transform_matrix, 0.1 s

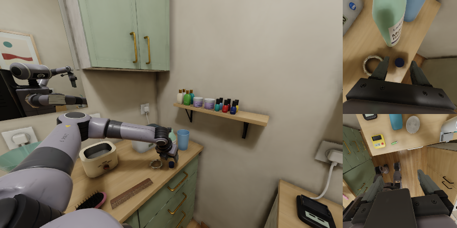R 376 -251 352, 0 0 -100, 0 -100 0, 94. L 493 409 61, 45 17 -87, 33 -94 -1, 57. Head 43 18. Camera 127 63 473, 70 65 -31, 68 -73 0
right matrix: 1.000 -0.001 0.001 0.376 -0.001 -1.000 0.001 -0.251 0.001 -0.001 -1.000 0.352; gripper: 0.094
left matrix: 0.828 0.329 0.455 0.493 0.283 -0.944 0.168 0.409 0.485 -0.011 -0.875 0.061; gripper: 0.057
head: 0.749 0.319

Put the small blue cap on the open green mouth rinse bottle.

right matrix: 1.000 -0.001 0.000 0.376 -0.001 -1.000 0.001 -0.251 0.000 -0.001 -1.000 0.352
left matrix: 0.828 0.327 0.456 0.493 0.280 -0.945 0.169 0.410 0.486 -0.012 -0.874 0.061
